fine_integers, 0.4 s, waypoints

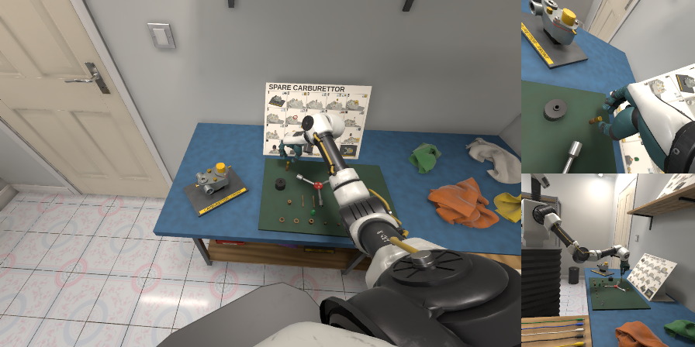R 560 -402 86, 4 2 -100, 86 50 5, 23, tips 15 27 125, 23 66 126, 6 65 126, -10 40 66, -21 39 59. Base. Head -26 49. Camera 68 -39 694, 58 -28 -76, -43 -90 0
56007,-40151,8567,15532,26995,641,2337,1539,2739,12456,2338,6602,12586,596,6548,12555,-964,4020,6600,-2101,3914,5922,0,0,0,-4484,8511

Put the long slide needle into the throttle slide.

56111,-40102,6077,15536,27000,647,2334,1529,2743,12458,2340,6597,12587,599,6543,12558,-966,4021,6604,-2165,3883,5935,-4,-2,-1,-4463,8507
